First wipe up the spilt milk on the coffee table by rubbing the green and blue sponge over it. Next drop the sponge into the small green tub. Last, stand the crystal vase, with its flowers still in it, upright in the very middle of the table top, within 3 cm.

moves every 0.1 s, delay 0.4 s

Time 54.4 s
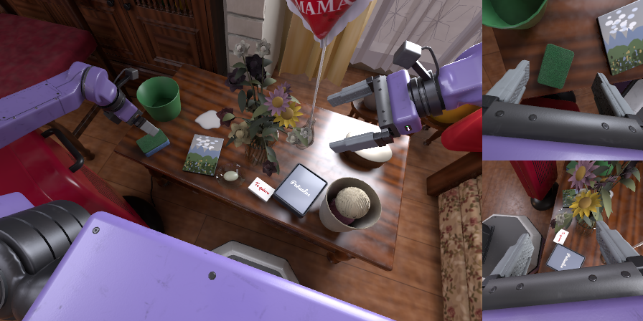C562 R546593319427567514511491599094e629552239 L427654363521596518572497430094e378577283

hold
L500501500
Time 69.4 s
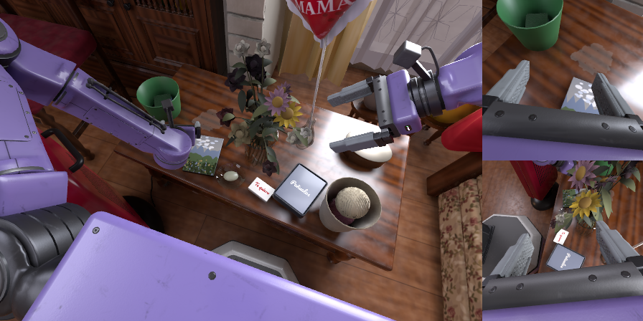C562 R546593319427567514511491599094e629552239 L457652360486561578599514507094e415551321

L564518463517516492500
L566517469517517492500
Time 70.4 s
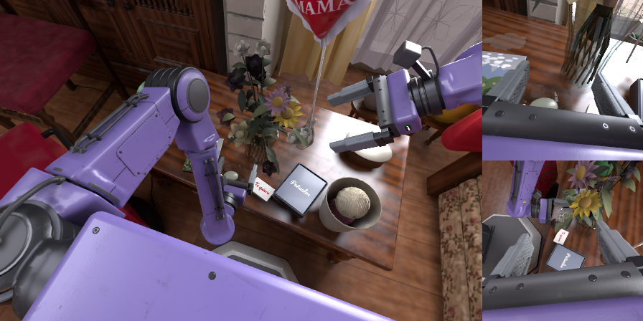C562 R546593319427567514511491599094e629552239 L501664335525524594597501474094e477579323

hold
hold
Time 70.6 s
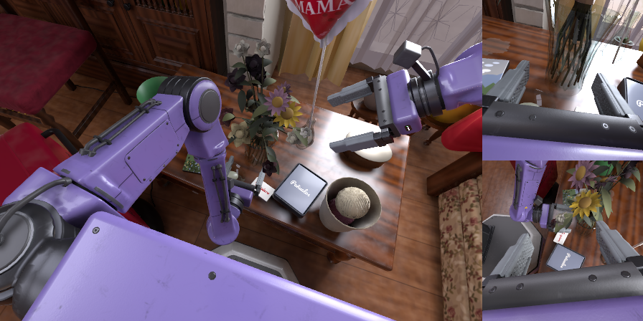C562 R546593319427567514511491599094e629552239 L509665335533516593594500466094e480581321

hold
L502501507
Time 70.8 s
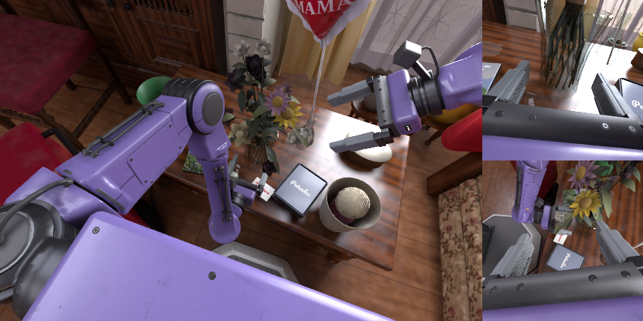C562 R546593319427567514511491599094e629552239 L511665336536515592593500464094e481581320

L504502515
L508503525
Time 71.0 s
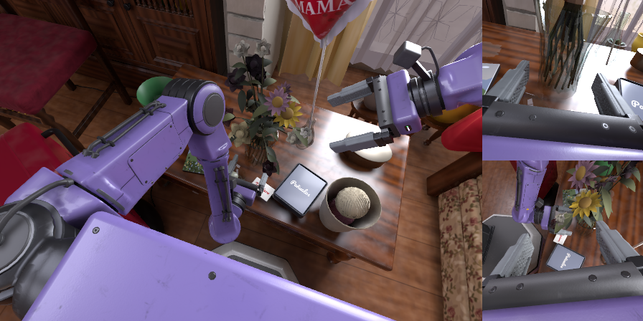C562 R546593319427567514511491599094e629552239 L511665336536514592593501463094e482581320

L511504533
L513504537
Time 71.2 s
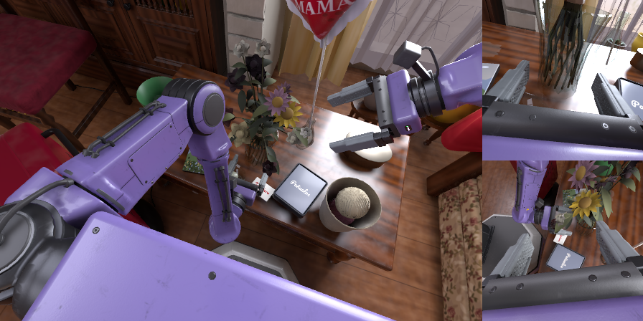C562 R546593319427567514511491599094e629552239 L511665336536514592593500463094e482581320

L514503537
L512503532
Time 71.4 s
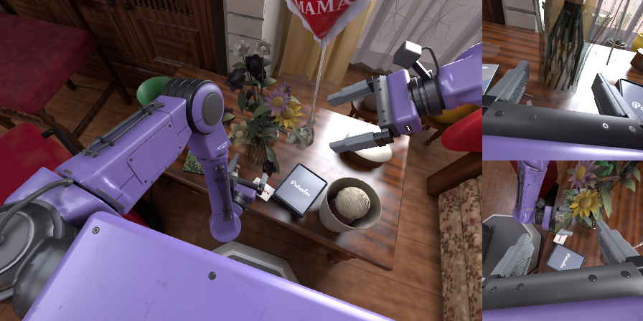C562 R546593319427567514511491599094e629552239 L512665337536514592593500463094e481581321

L509502525
L505501516
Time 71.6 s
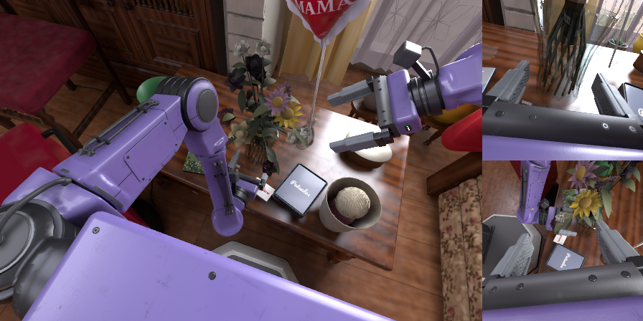C562 R546593319427567514511491599094e629552239 L514666342536514592593501463094e478582322

hold
L501500503
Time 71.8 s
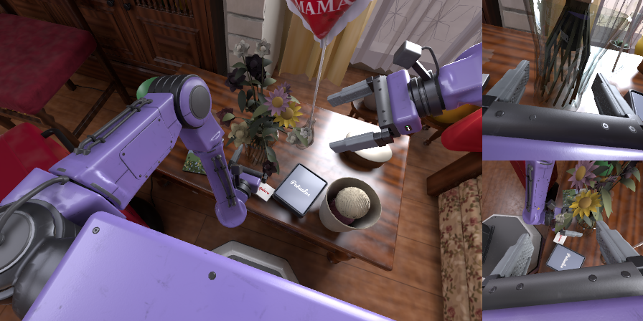C562 R546593319427567514511491599094e629552239 L515666346536514592593500463094e475582323

L501500501500500500460
L500500500500500500460
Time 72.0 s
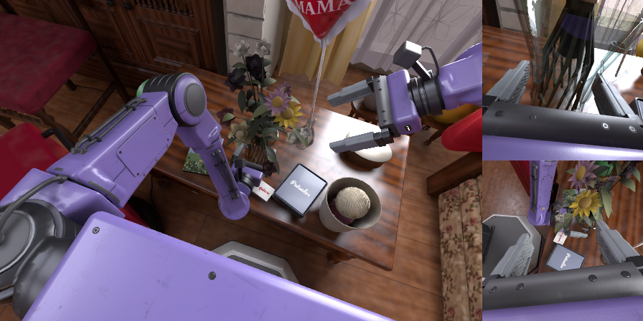C562 R546593319427567514511491599094e629552239 L518667352536514592593500463094e473582324

L499500500500499500460
L499500500500500500490
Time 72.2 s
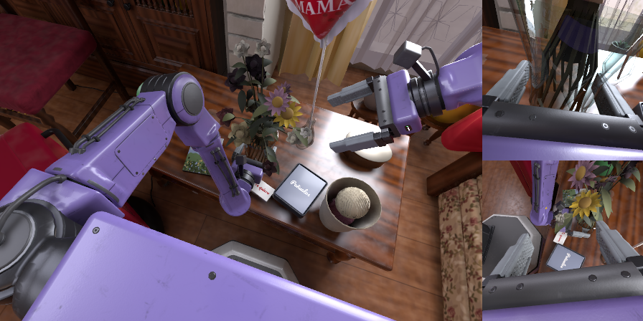C562 R546593319427567514511491599094e629552239 L518667354536514592593500463094e472582324

L499500500500500500490
L499500500500500500490
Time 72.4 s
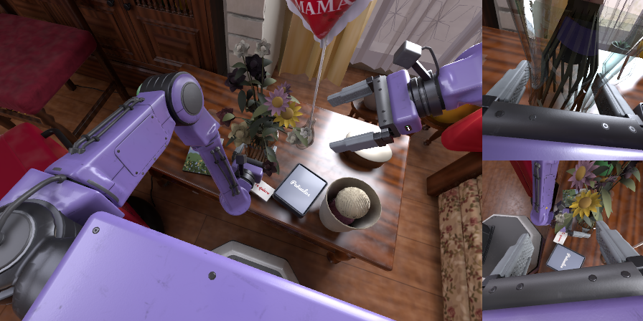C562 R546593319427567514511491599094e629552239 L518667354536514592593500463094e472582325

hold
hold
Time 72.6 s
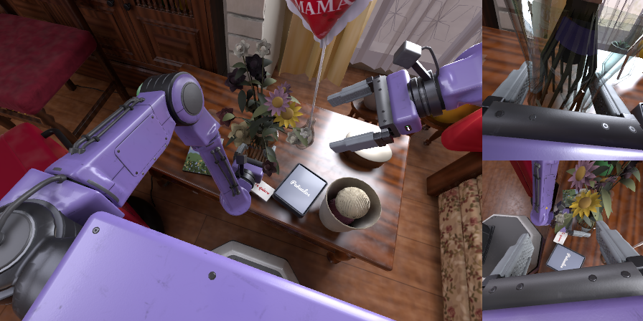C562 R546593319427567514511491599094e629552239 L518667354536514592593501463086e472582325

hold
hold
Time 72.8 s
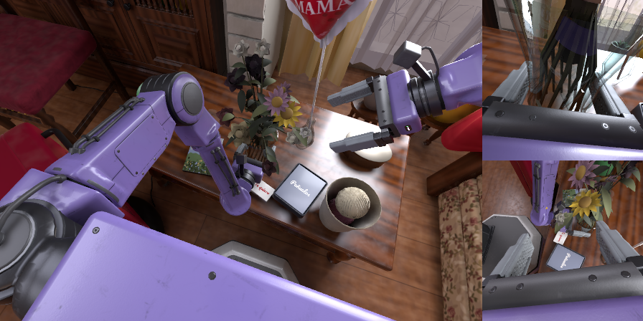C562 R546593319427567514511491599094e629552239 L518667354536514592593501463086e472582325

L500494501
L501488503
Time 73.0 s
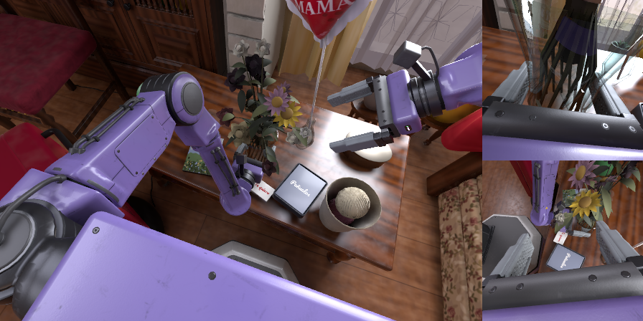C562 R546593319427567514511491599094e629552239 L518667354536514592593501463086e472582325

L503485510
L507484518
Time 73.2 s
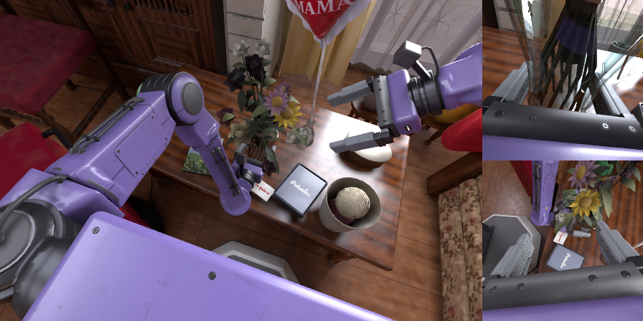C562 R546593319427567514511491599094e629552239 L518667354536514592593501463086e472582325

L510488529
L513492537
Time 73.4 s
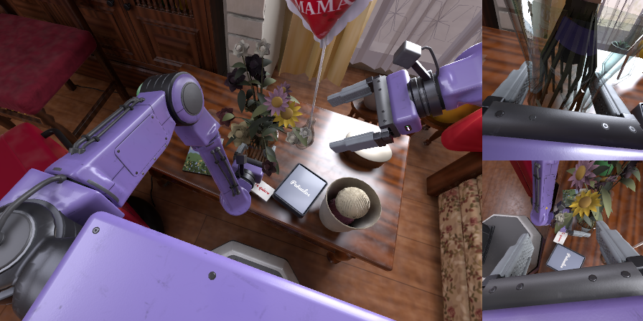C562 R546593319427567514511491599094e629552239 L518667354536514592593501463086e472582325

L514495538
L512498534
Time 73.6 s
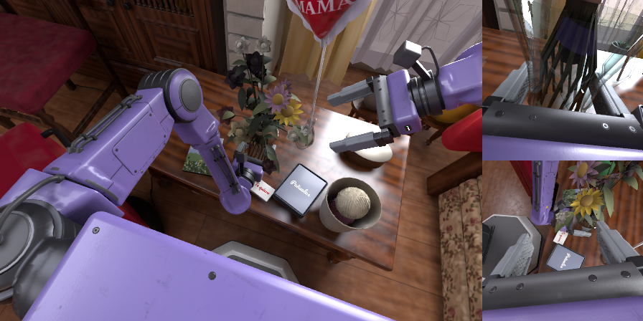C562 R546593319427567514511491599094e629552239 L519665355536515592593501463086e471580325

L509504523
L505509514
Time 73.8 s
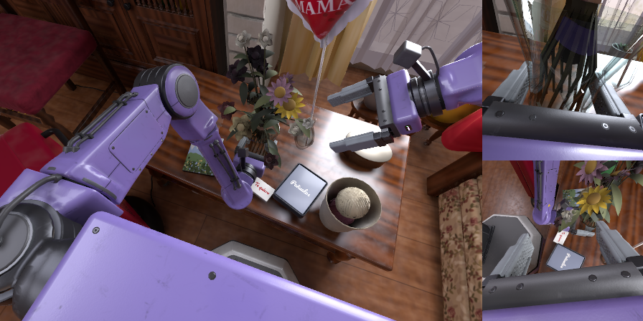C562 R546593319427567514511491599094e629552239 L520663359536514592593501463086e469579326

L502512506
L500510502
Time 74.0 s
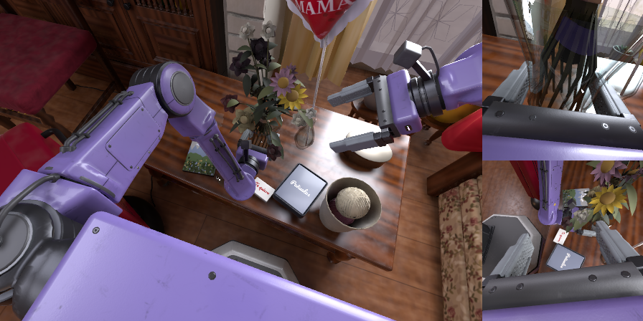C562 R546593319427567514511491599094e629552239 L522663365536514592593501463086e468579326

L500506500
hold
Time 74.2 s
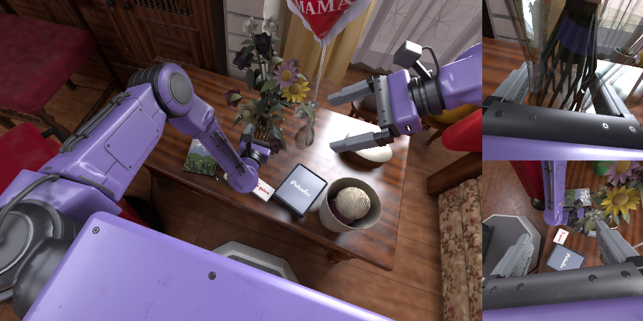C562 R546593319427567514511491599094e629552239 L523663368536514592593500463086e467580326

hold
hold
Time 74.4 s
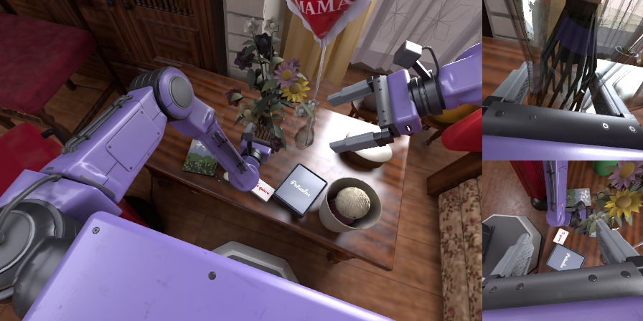C562 R546593319427567514511491599094e629552239 L524665371536514592593501463086e467582326

L500500499500500500510
L500499498
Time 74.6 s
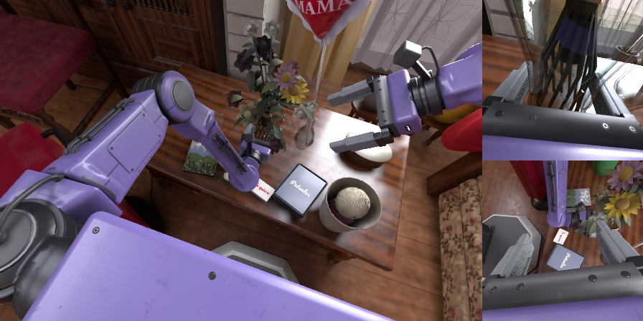C562 R546593319427567514511491599094e629552239 L524667371536514592593501463086e467584325

L497499493
L494498485
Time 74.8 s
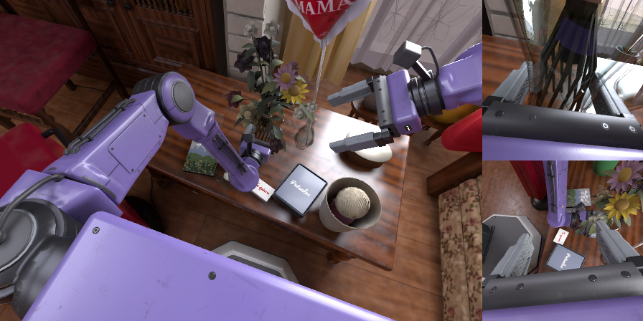C562 R546593319427567514511491599094e629552239 L524667371536514592593501463086e467584326

L489498474
L486498464
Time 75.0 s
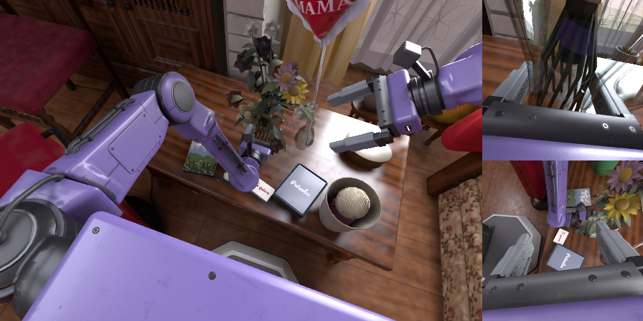C562 R546593319427567514511491599094e629552239 L524667371536514592593501463086e467584326

L483497455e513492497
L481495451
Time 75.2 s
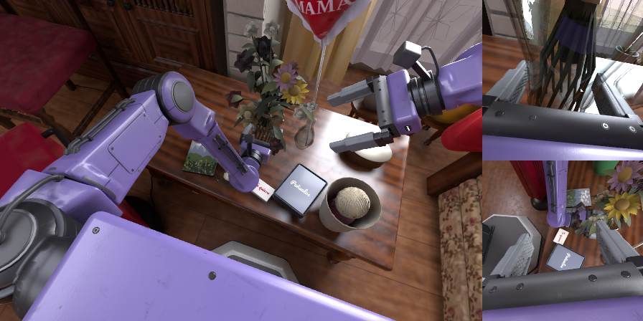C562 R546593319427567514511491599094e629552239 L524667371536514592593501463094e467584326

L480492450
L481490453
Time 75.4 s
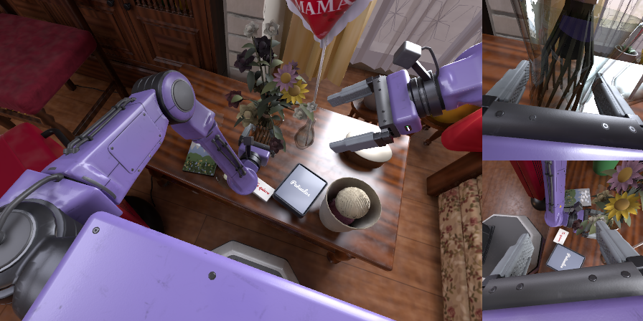C562 R546593319427567514511491599094e629552239 L523666368536514592593501463094e468583326

L484491461
L488492471
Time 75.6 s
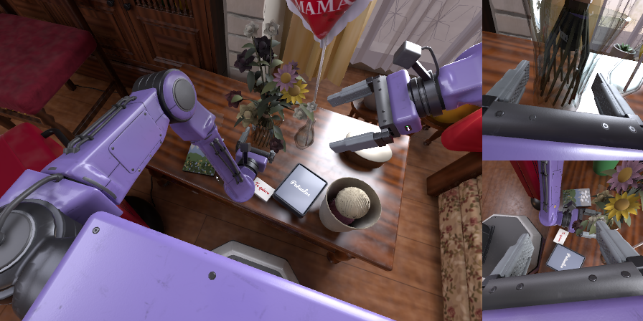C562 R546593319427567514511491599094e629552239 L521666361536514592593501463094e469582326

L493495482
hold
